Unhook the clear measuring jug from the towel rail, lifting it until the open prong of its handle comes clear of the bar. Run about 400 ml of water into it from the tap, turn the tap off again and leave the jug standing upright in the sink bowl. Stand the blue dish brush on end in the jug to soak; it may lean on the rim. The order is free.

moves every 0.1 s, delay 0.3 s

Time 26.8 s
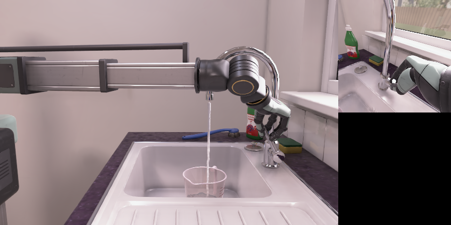C511 R566551448500590543596488526004t514536624i522549625m504560626r488548622e516510422

R519497496500500504500t498518493i500490496r500499500
Rt496517494
R508498496t494517493m500497499
R506498497499501500500t496520492i498491496m500498500
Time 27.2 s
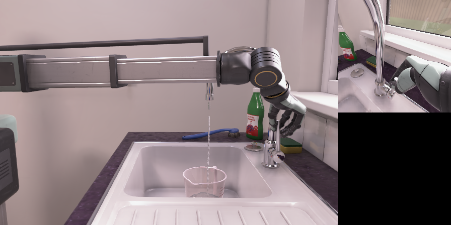C511 R574549448493590543596495527000t521539623i520549625m504555625r488548622e528506421

Ri498492496
hold
Rt497516494i499494497
R502498497500500499500t499506499i499498500m500500499
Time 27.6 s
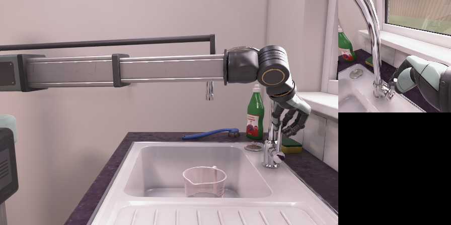C511 R576548448491590543596497526000t522536624i522546624m504550623r488547622e531506421

R499498497t499500500i499500500m500501500
Rt499500500i500501500r500501500
R499497497m500502501r500502500
R500488494t499500499i500500499m500502500
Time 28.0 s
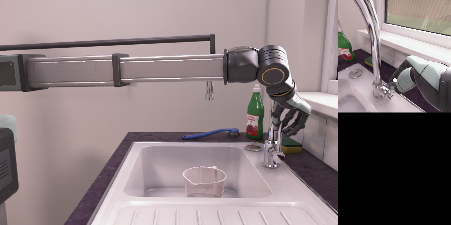C511 R576548448491590543597497526000t523534624i522546624m504550623r488547622e531506422

R501477489t498498499i500501499m500504500r500504500
R501464483t496495499i500509500m500508501r500508500
R497457481500499499500t493493499i500516499m500512501r500517501
R478464487499497498500t493490500i498520499m500514502r500517501
